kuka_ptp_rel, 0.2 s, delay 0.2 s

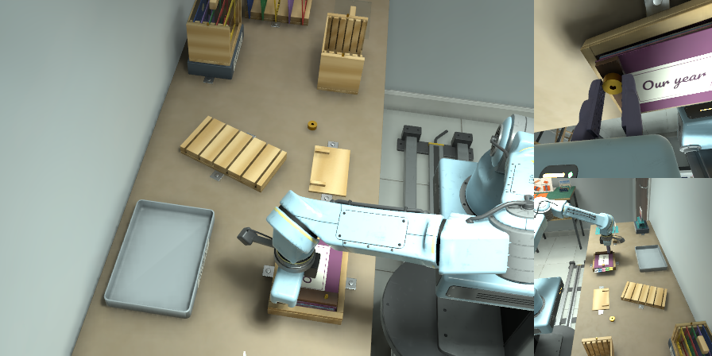R joints -79 62 -76 99 38 87 149, 480 314 864, 0 0 -100, -12 -99 0, 21. Torso joints 444. Camera 474 866 1859, 7 -62 -78, -99 -14 3

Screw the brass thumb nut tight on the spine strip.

PTP_REL {A1 0.01, A2 -0.06, A3 0.07, A4 0.01, A5 -0.03, A6 -0.10, A7 -0.11}
GRIP(32.4)
